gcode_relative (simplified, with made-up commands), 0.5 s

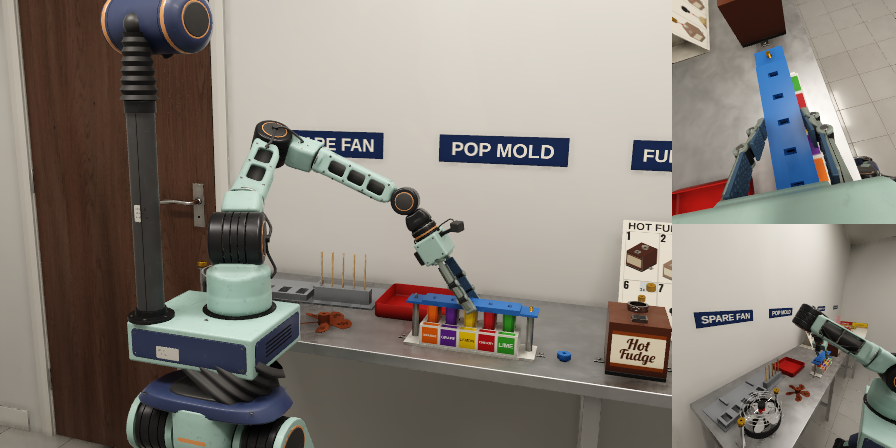R 409 -406 113, 0 -58 -81, -100 1 0, 57. Base. Camera -1136 -644 615, 92 34 -20, 35 -94 0

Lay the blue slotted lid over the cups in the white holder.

G91 G1 X0.0 Y0.0 Z0.0 A0.0 B0.0 C0.0 S72.7
